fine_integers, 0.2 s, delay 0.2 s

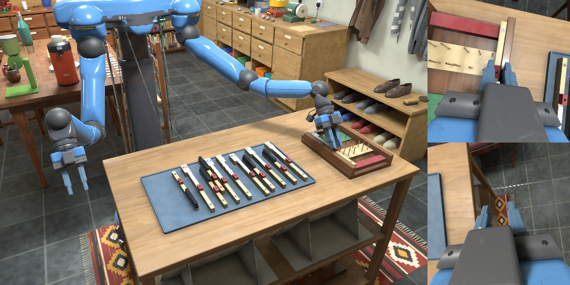R 653 -395 128, 61 1 -79, 2 -100 0, 34. L 761 538 78, 62 -2 -78, -3 -100 0, 19. Base. Camera 1558 -345 775, -78 35 -52, 43 90 -2
65293,-39450,12791,-29643,-275,-10116,3444,76057,53799,7844,29549,-370,10300,1854,0,0,0

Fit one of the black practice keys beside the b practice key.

65286,-39463,12793,-29640,-273,-10117,3444,76030,53307,10483,29551,-370,10305,1854,15,-5,0
